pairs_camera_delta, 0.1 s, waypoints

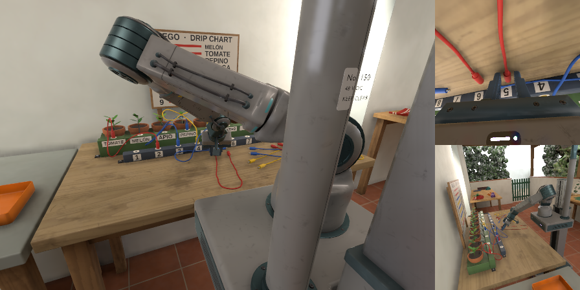R -8 32 885, -4 55 84, -100 2 -7, 25. Base. Camera 367, 1 -93 -36

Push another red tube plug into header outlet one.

position x=+0 y=+1 z=+0 rotation rx=-0.8 ry=-0.3 rz=-0.6 grip=-25 | base forward=+0 left=+0 turn_left=+0.0
